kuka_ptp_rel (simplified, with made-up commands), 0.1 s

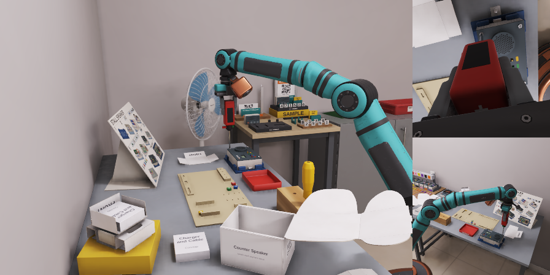R joints 58 28 53 0 98 -145, 519 -724 223, 0 0 -100, -100 5 0, 42. Camera 998 720 515, -24 -94 -26, -96 26 -4

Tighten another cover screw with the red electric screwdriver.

PTP_REL {A1 0.00, A2 0.11, A3 -0.45, A4 -0.01, A5 0.43, A6 -0.21}
GRIP(31.8)
